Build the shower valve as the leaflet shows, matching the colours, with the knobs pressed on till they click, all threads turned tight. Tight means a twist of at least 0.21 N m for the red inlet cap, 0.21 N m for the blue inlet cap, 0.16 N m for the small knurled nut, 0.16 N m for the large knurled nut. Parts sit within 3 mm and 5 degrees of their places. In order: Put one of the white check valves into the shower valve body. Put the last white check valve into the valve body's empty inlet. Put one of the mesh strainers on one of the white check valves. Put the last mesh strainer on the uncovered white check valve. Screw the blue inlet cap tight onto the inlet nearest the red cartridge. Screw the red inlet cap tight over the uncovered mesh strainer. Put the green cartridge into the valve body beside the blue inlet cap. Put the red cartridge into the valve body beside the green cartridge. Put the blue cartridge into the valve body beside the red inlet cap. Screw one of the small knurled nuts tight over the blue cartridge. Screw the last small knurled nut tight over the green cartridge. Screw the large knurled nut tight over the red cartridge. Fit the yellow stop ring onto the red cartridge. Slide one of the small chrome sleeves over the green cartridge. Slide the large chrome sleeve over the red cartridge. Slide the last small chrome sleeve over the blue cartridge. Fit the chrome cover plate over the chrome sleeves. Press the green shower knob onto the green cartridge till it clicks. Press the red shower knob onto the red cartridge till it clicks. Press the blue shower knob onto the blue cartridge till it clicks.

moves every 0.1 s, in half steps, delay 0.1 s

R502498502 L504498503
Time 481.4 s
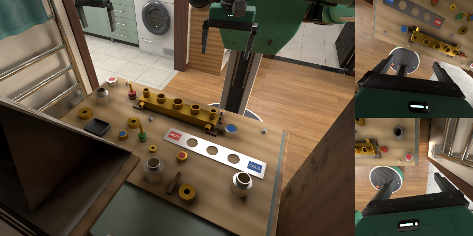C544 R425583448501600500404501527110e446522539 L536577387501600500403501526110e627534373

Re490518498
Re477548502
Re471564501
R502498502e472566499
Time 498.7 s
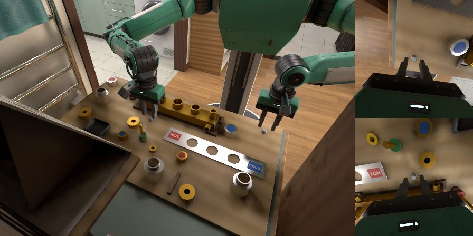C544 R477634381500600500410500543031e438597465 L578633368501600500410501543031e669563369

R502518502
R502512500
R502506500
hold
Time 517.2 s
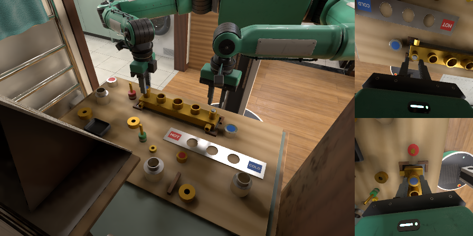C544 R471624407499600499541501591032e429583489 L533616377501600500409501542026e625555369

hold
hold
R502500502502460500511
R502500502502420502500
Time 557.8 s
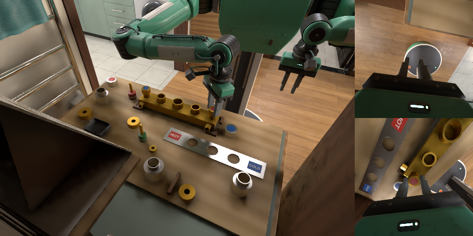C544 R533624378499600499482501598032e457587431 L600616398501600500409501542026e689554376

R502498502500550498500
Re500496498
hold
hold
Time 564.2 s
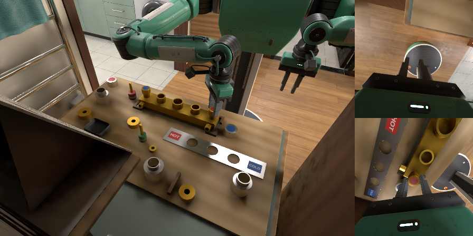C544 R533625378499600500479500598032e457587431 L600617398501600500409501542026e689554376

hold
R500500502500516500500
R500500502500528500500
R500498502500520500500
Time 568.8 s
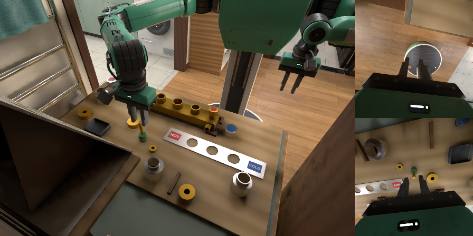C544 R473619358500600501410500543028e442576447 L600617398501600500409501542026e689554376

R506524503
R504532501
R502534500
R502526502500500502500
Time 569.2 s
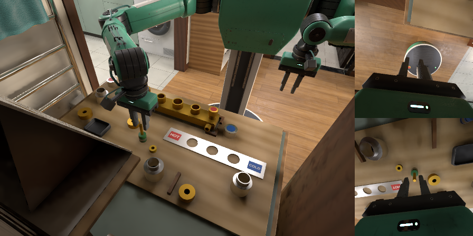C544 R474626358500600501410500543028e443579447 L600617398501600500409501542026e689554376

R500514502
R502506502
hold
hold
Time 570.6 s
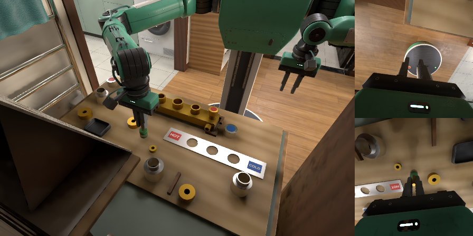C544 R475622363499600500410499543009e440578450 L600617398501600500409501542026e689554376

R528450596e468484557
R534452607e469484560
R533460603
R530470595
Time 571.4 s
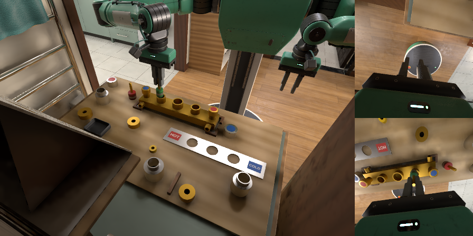C544 R486610398500600499410500543009e431573473 L600616398501600500409501542026e689554376

R506502513
hold
hold
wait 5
R500502500
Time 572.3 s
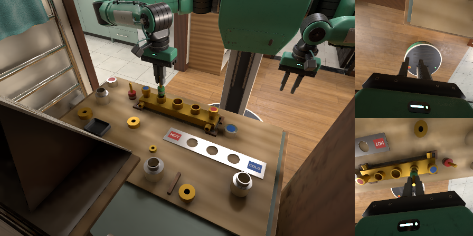C544 R486611400500600500410500543009e430574474 L600617398501600500409501542026e689554376

R500508500500500502500
R500508502
R502506502
R502506502
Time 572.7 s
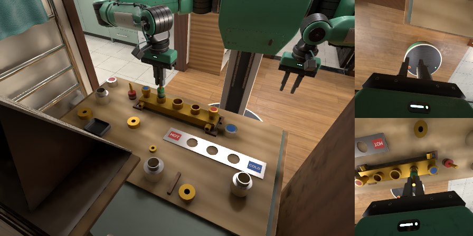C544 R486613400500600500410500543009e430574474 L600617398501600500409501542026e689554376

R502506500
R500504500
hold
hold
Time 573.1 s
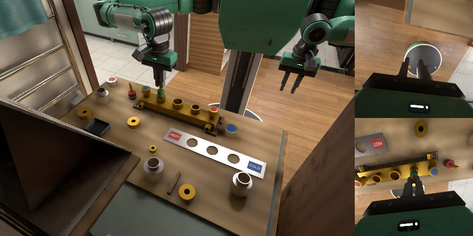C544 R486614400499600500410500543009e430575474 L600617398501600500409501542026e689554376

R502496502
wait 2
R502510502
R502522502
R502522500
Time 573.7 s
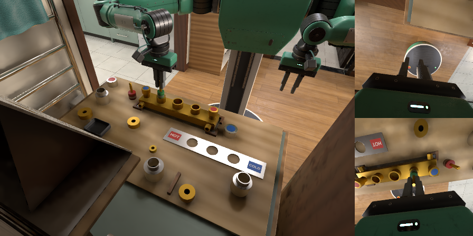C544 R486617400499600500410500543009e430576474 L600617398501600500409501542026e689554376

R502516500500500500514
hold
hold
hold
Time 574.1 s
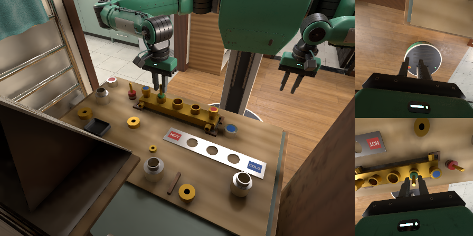C544 R486619400499600500410500543023e430577474 L600617398501600500409501542026e689554376

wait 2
R500480502
R497460504
R488450508
R475454516500500500505
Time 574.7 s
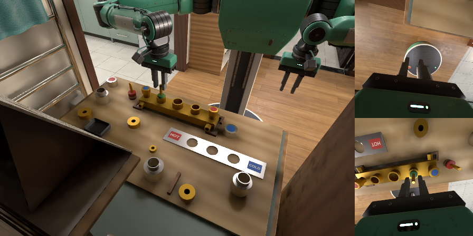C544 R485614400500600500410500543023e430574475 L600617398501600500409501542026e689554376

R451478526e488484547
R429506536e486486571
R416524542
R414532542
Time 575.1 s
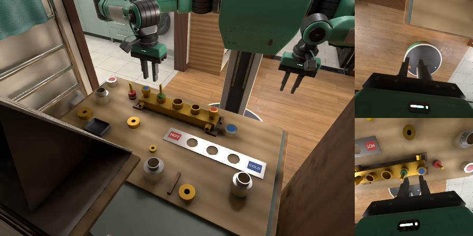C544 R472611406500600500410500543028e427571490 L600617398501600500409501542026e689555376

R427532536
R444524529
R464514520
R480508513
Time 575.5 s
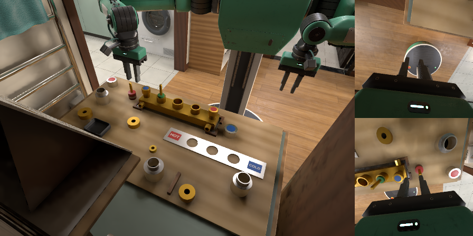C544 R457618413500600500410500543028e427571503 L600616398501600500409501542026e689555376

R491502507
hold
R502498500500500500500
hold
hold
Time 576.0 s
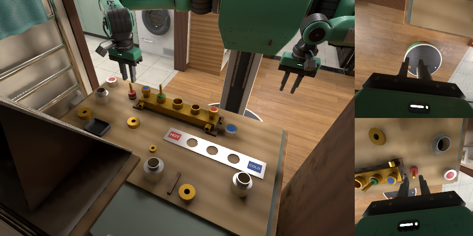C544 R455619415500600500410500543028e427570504 L600617398501600500409501542026e689555376

R502510500
R502524500
R502532500
R502534502
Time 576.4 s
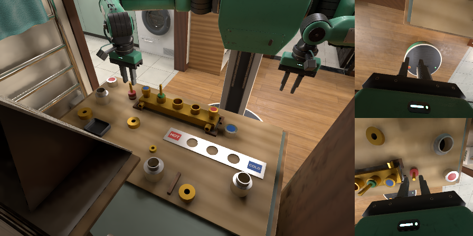C544 R455624414500600500410500543028e427571504 L600616398501600500409501542026e689555376

R502526502500500500500
R502514502
R502504500
hold
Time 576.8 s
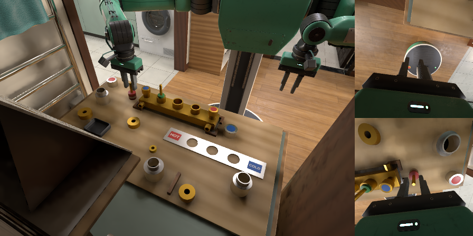C544 R455628414500600500410500543028e427572504 L600616398501600500409501542026e689555376

hold
R502498500500500500472
hold
hold
R504498503
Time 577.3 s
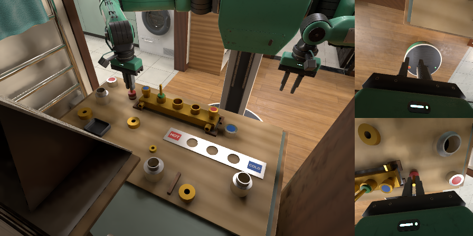C544 R455628414500600500410500543009e427572504 L600616398501600500409501542026e689555376

hold
hold
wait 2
R504480501
R508456499
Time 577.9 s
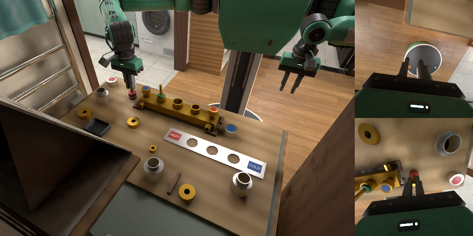C544 R455628414500600500410500543009e427572504 L600617398501600500409501542026e689555376

R519426493
R533406485e499488461
R550404478e500486443
R568412471
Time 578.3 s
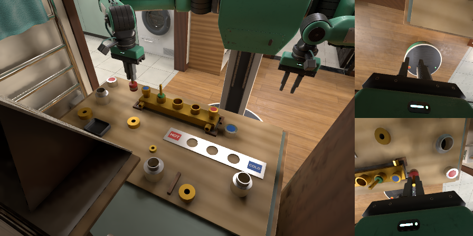C544 R460611412500600500410500543009e427569497 L600616398501600500409501542026e689554376

R588432462
R601450455
R604468453e523490390
R601488457e525478403
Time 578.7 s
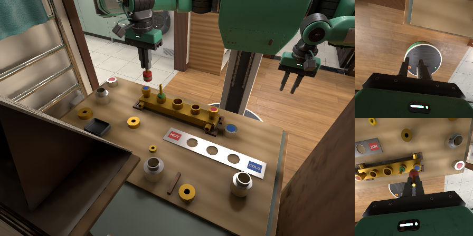C544 R480597402500600500410500543009e430568474 L600617398501600500409501542026e689554376

R587516464498500500500e525488423
R570542470
R552554479
R535552486
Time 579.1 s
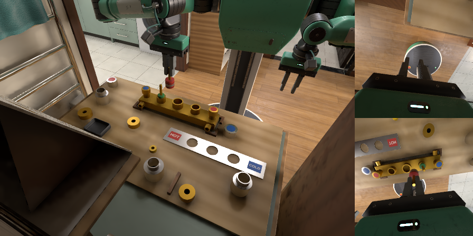C544 R498603394499600500410499543009e435569460 L600617398501600500409501542026e689554376

R522536492
R515522496
R508508499
hold
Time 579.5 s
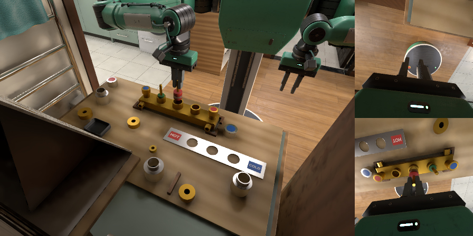C544 R502610392500600500410500543009e436571457 L600617398501600500409501542026e689554376

hold
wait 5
R500504500498500502500
R498510500
R498512500
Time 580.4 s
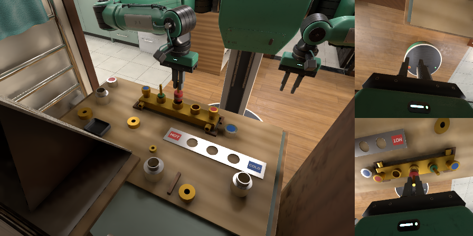C544 R502611392499600499410500543009e436572458 L600617398501600500409501542026e689554376

R500508500
R502506502
R502506502
hold
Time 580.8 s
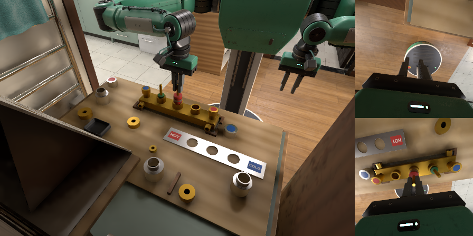C544 R502614392499600499410500543009e436573458 L600617398501600500409501542026e689554376

hold
hold
R502510502
R502522502
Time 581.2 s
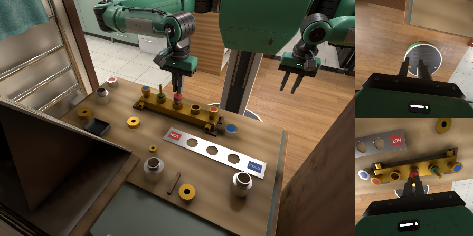C544 R502615392499600499410500543009e436573458 L600617398501600500409501542026e689554376

R500522502
R500516500500500500514
hold
R502500502
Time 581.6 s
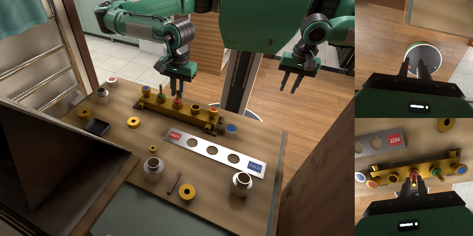C544 R502619392499600499410500543023e436575458 L600617398501600500409501542026e689554376

R502498502
hold
hold
R502480502
R500462500
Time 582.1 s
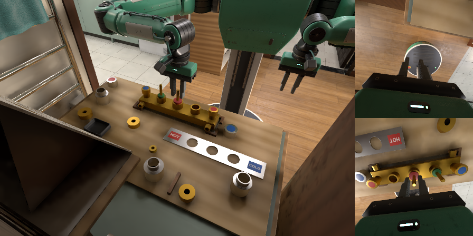C544 R502618392499600499410500543023e436575458 L600617398501600500409501542026e689554376

R491450494
R476450488500500502505e496474501
R452468473498500502500
R428490459496500501500
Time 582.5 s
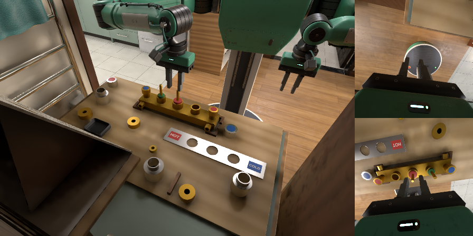C544 R496608388498600498410499543028e435570459 L600617398501600500409501542026e689555376

R409506450493500503500
R398514444491500505500
R395516439491500505500
R393514439491500505500e500502502
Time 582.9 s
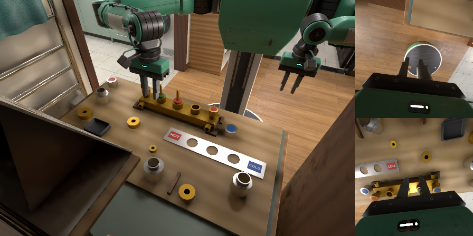C544 R474611376497600493409500543028e434571463 L600616398501600500409501542026e689555376

R393514439491500505500e500496498
R395514439491500507500
R395514437489500506500
R395514439489500504500
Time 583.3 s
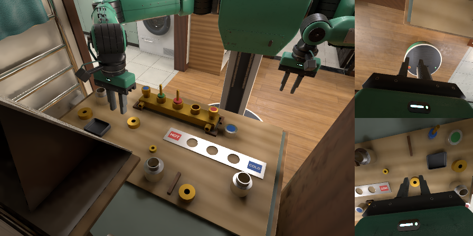C544 R450615362494599487409500542028e434571461 L600616398501600500409501542026e689555376

R402514444491500505500
R414510448491500507500
R430508457489500506500
R447506466489500506500
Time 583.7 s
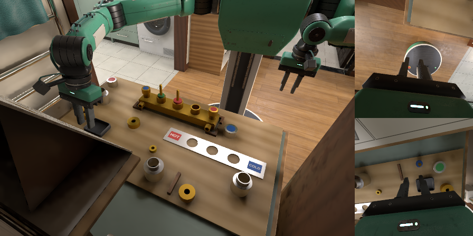C544 R430618351491598481409500542028e437573456 L600617398501600500409501542026e689555376

R465504480
R480502488495500503500
hold
R500498498
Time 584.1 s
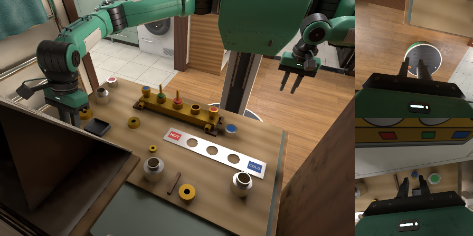C544 R425619348489597477409500542028e438573454 L600617398501600500409501542026e689555376

hold
hold
hold
R502510502
R504524503
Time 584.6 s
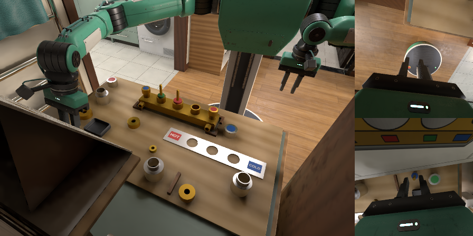C544 R425619347489597477409500542028e438574454 L600616398501600500409501542026e689555376

R504532503
R502532502
R502526502
R502514500
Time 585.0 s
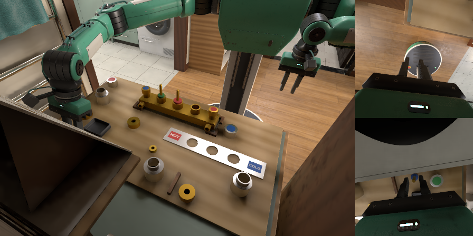C544 R425627347489597477409500542028e438577454 L600616398501600500409501542026e689555376

R502504500
hold
hold
R502496502500500500472
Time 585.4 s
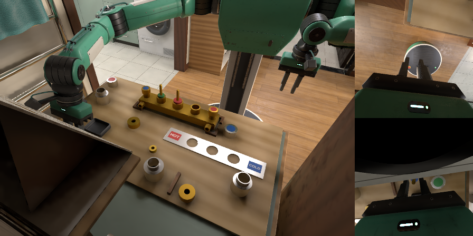C544 R425628347489597477409500542028e438577454 L600616398501600500409501542026e689555376

hold
R502498502
hold
hold
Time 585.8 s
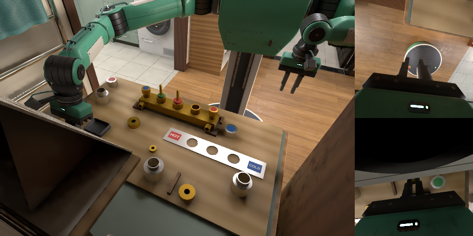C544 R425628347489597477409500542009e438577454 L600616398501600500409501542026e689555376

hold
R510482504
R521468510
R547464520
R576468531
